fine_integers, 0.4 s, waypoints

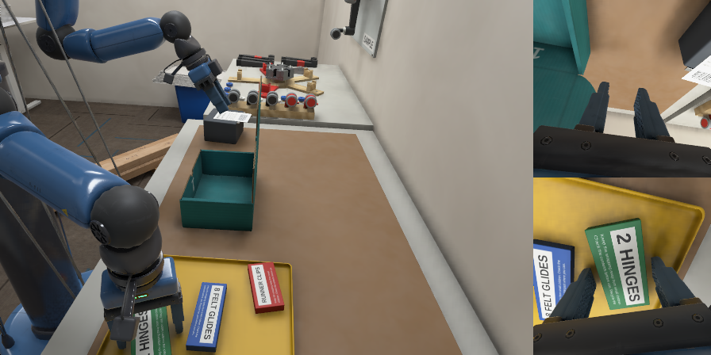R 367 -377 29, 0 0 -100, -93 -36 0, 73. L 404 200 185, 51 0 -86, 0 100 0, 34. Base. Camera 530 -688 512, 1 85 -53, 100 3 5
36677,-37713,2866,-25889,17782,61,7265,40367,19977,18463,3,26034,-2,3429,0,0,0

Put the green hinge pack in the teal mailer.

36691,-37736,2905,-25833,17910,-36,6865,40402,19996,18458,162,26046,-90,3429,-3,15,2
